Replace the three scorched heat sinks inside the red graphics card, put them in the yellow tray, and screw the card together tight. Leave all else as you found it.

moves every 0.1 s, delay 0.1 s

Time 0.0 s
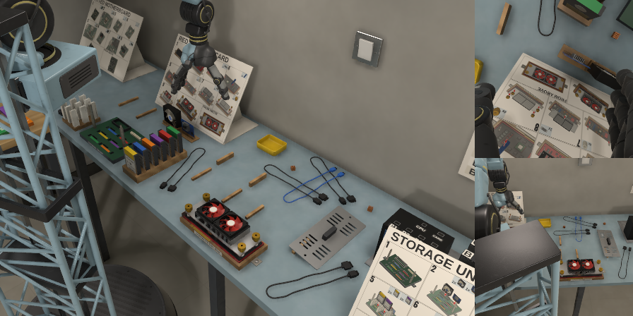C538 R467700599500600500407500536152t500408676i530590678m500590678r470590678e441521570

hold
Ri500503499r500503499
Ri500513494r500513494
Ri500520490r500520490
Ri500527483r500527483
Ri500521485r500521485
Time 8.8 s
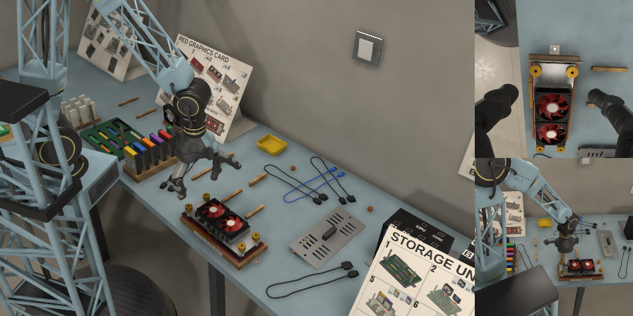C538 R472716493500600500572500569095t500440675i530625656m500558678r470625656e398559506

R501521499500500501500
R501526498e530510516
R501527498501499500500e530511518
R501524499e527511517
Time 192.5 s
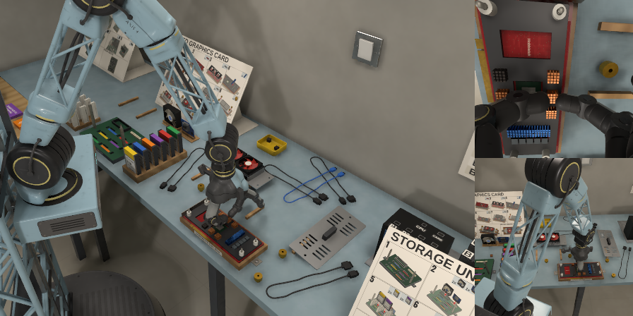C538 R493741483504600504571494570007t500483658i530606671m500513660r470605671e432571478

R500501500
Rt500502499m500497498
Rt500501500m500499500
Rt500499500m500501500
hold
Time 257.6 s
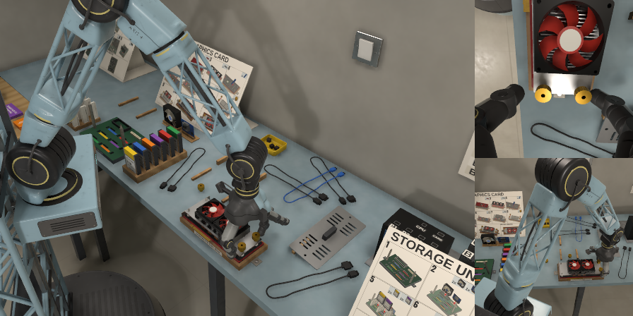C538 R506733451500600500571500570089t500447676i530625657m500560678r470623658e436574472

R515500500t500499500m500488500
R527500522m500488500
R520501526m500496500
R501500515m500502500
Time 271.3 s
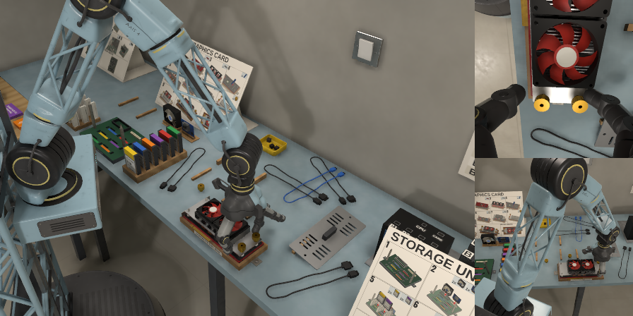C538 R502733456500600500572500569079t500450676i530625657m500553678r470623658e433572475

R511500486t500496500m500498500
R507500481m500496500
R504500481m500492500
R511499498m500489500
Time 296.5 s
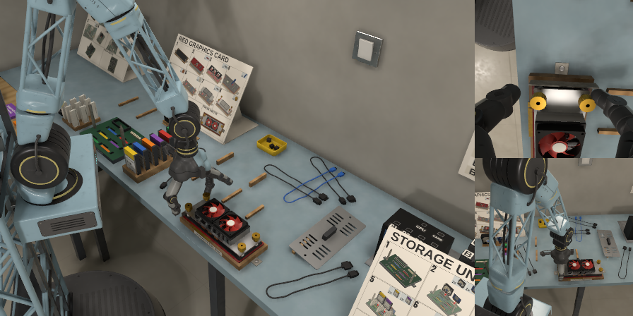C538 R467733493500600501571499571100t500441676i530625657m500565678r470624657e411563487

R505500483m500490501
R514500501m500487501
R525500520m500486501
R518500523m500494500
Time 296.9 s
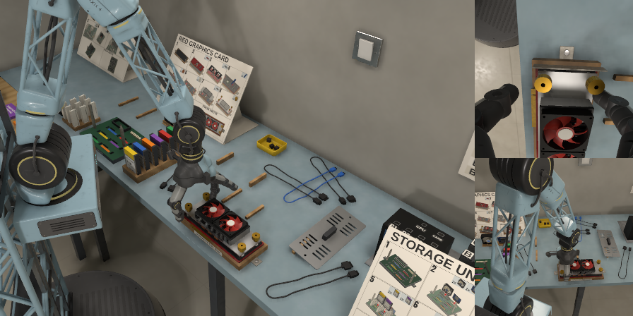C538 R472733490500600501572499570094t500440676i530625657m500558678r470624657e415564487

R502500514m500501500
R491499512m500504500
R489500517t500504500
R494500522t500507501
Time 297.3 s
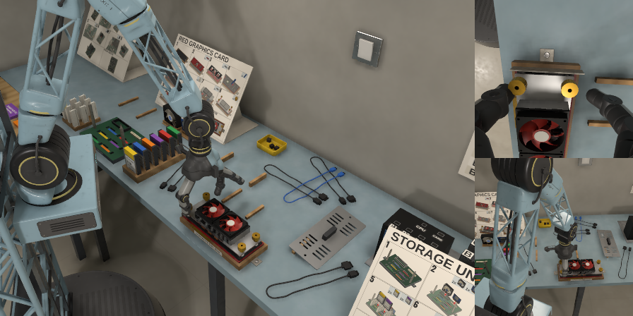C538 R473733497500600500571500570102t500432675i530625657m500557678r470624657e414564490

R497500521t500512501
R486500499t500514501
R473500474t500514501
R480499472t500506500
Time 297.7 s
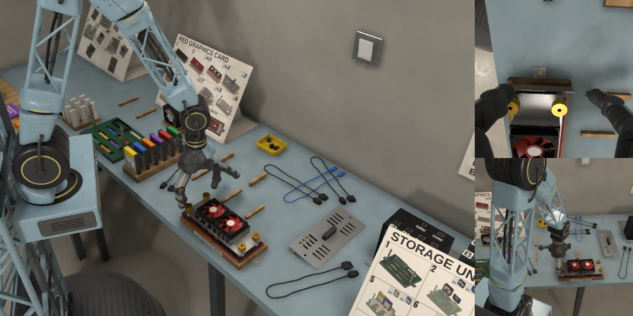C538 R468734500500600500572500570095t500440676i530625657m500558678r470624657e410563489

R499499486t500499500
R511500492t500496500
R512500487m500497500
R507500482m500494500
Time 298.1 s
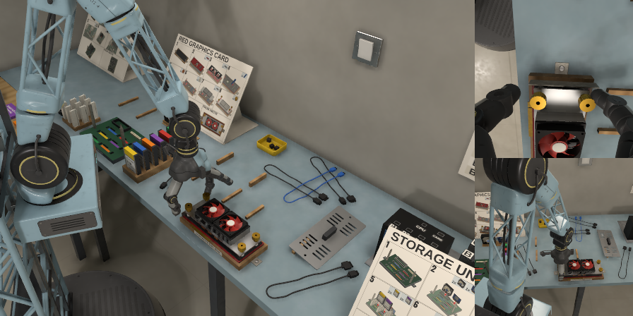C538 R467733493500600501571500571100t500441676i530625657m500565678r470624657e411563487

R505500484m500490500
R514500501m500487501
R525500519m500486501
R518501523m500494500
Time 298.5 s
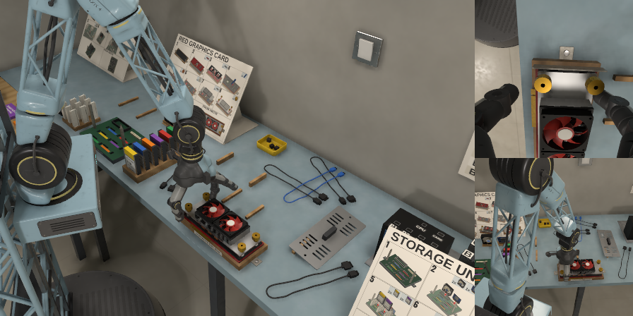C538 R472733490500600501572499570095t500440676i530625657m500558678r470624657e415564487

R502500515m500501500
R491499512m500504500
R489500517t500504500
R494500522t500508500
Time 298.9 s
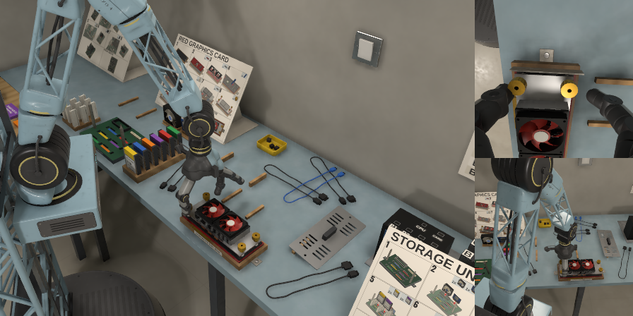C538 R473733497500600500571500570102t500431675i530625657m500557678r470624657e414564490

R497499521t500512501
R486499498t500515501
R473500474t500514501
R480500472t500506500
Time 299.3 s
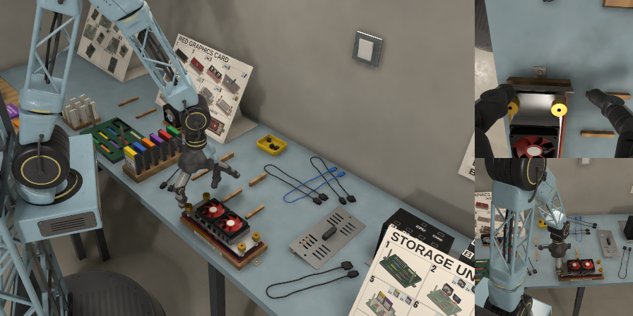C538 R468733500500600500572500570094t500441676i530625657m500558678r470624657e410563489

R499500486t500498500
R511500492t500496500
R512500487t500496500
R507500482m500495500
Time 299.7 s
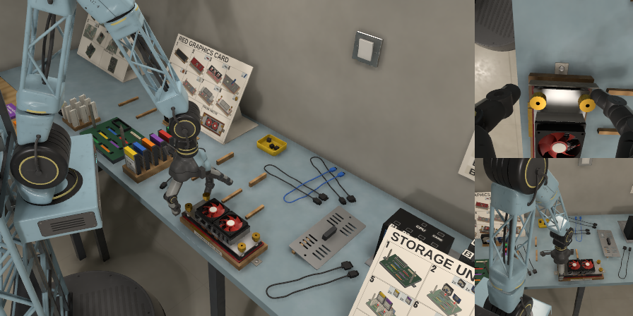C538 R467733493500600501571499571100t500441676i530625657m500564678r470624657e411563487

R505500483m500491501
R512500498m500488501
R521500515m500486501e513505512
R517500517m500493500
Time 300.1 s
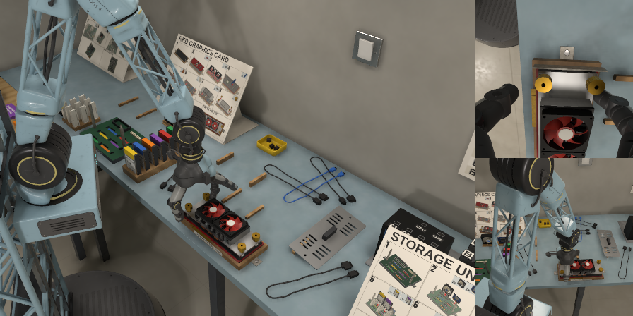C538 R472733490500600501572499570095t500440676i530625657m500558678r470624657e415564487

Rm500501500
Rm500504500
R501500499
R501500501
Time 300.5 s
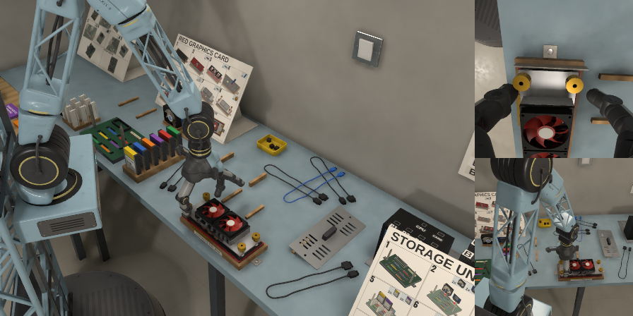C538 R474733493500600500572500570094t500439676i530625657m500557678r470624657e415564489

R499500505
R498500511
R495500514
R491500517
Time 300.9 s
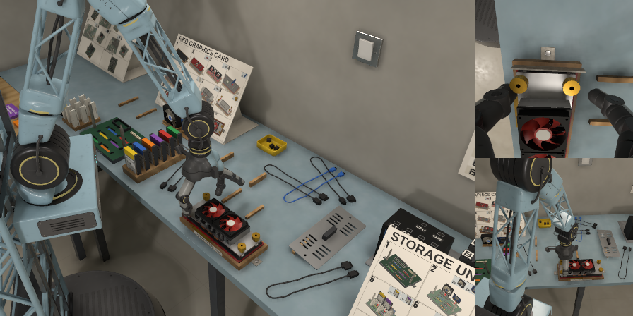C538 R474733495500600500571500570099t500436676i530625657m500558678r470624657e415564489

R494500523t500508501
R497500522t500511501
R485500498t500514501
R471499473t500514501
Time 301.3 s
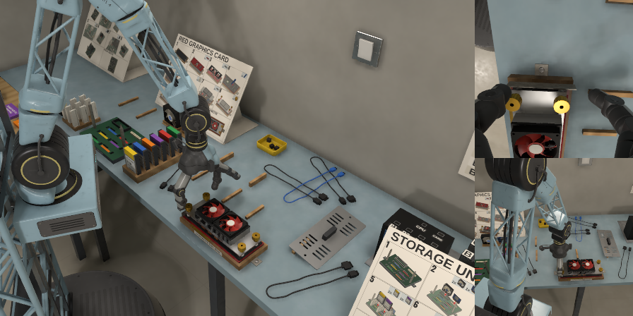C538 R471734503500600500571500570100t500435676i530625657m500558678r470624657e412564492

R479499472t500506500
R500500486t500499500
R513501492t500496500
R513500487m500497500
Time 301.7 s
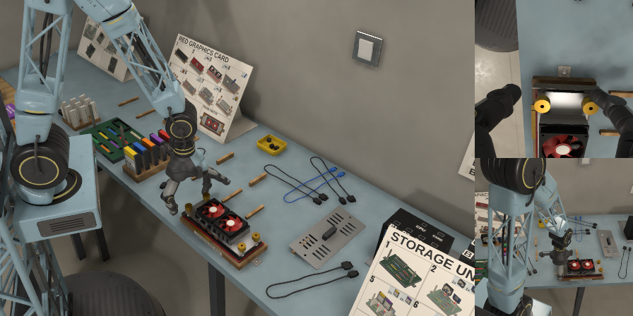C538 R465733494500600501571499571096t500442676i530625657m500562678r470624657e410563488

R507500481m500494500
R505500482m500489501
R515500500m500485501
R525500521m500484501
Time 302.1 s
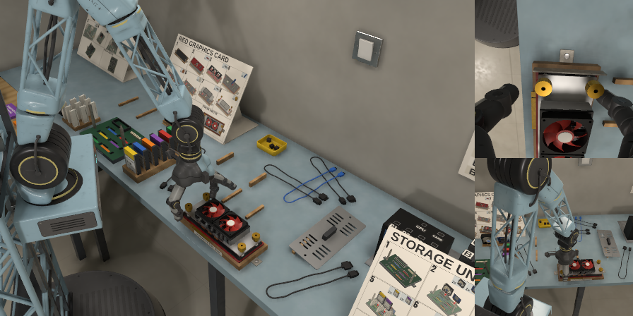C538 R469733488500600501572499570102t500440676i530625657m500565678r470624657e413563486

R519500525m500493500
R502500515m500502500
R491499511m500505500
R490500517t500505500
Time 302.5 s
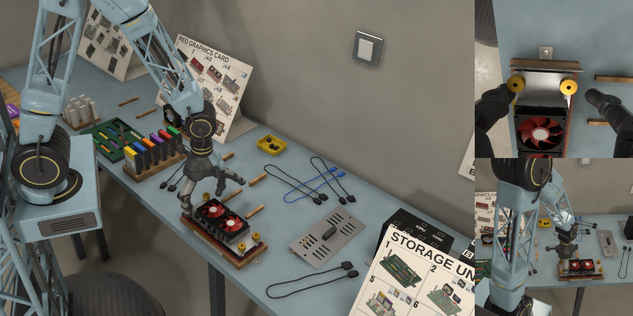C538 R475733495500600500571500570096t500435676i530625657m500554678r470624657e416565490

R495500522t500507500
R497500521t500512500
R485499498t500515501
R471499473t500514501
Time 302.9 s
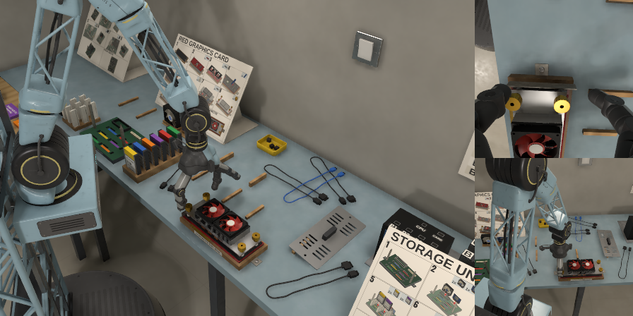C538 R471734503500600500572500570100t500435675i530625657m500558678r470624657e412564491

R479499472t500506500
R500500486t500499500
R513501492t500496500
R513500486
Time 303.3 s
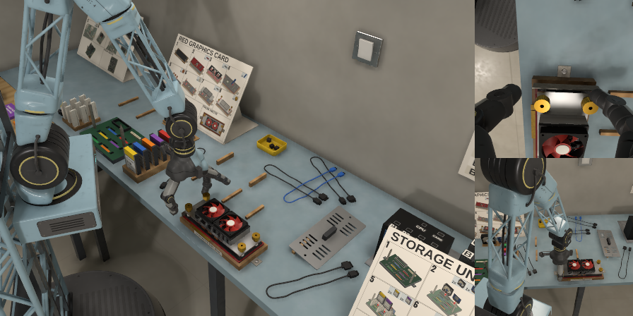C538 R465733494500600501571499571095t500443676i530625657m500561678r470624657e410562488

R507500480m500494500
R504500482m500489501
R514500501t500499500m500486501
R525500521m500485501
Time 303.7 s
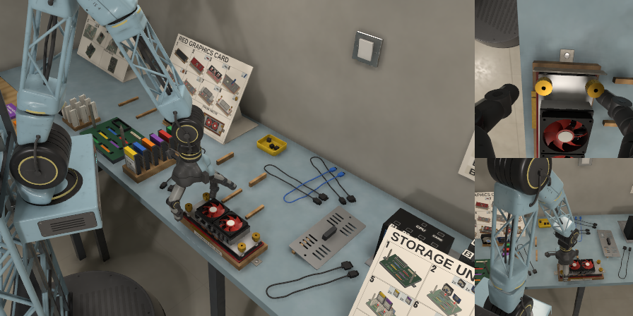C538 R469733488500600501572499570102t500440676i530625657m500565678r470624657e413563486

R519501524m500493500
R503500515m500501500
R492499512m500504500
R489500517t500505500
